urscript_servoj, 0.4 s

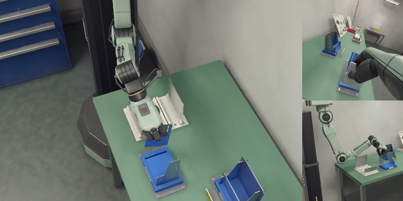R joints 15 10 110 20 -80 1, 638 -42 157, 12 29 -95, 99 -13 8, 0, tips 20 48 149, 28 65 150, 5 64 150, -15 58 144. Torso joints 776. Camera 1342 -367 1442, -54 22 -82, 36 93 1
servoj([0.2676, 0.1806, 1.9280, 0.3451, -1.3978, 0.0240])
rq_move(255)
set_thumb([0.020, 0.048, 0.149])
set_index([0.028, 0.065, 0.150])
set_middle([0.005, 0.064, 0.150])
set_ring([-0.015, 0.058, 0.144])
set_torso([0.776])

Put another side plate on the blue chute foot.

servoj([0.3113, 0.2710, 1.8070, 0.4640, -1.4438, -0.1686])
set_thumb([0.023, 0.067, 0.141])
set_index([0.027, 0.054, 0.146])
set_middle([0.006, 0.055, 0.145])
set_ring([-0.015, 0.057, 0.144])
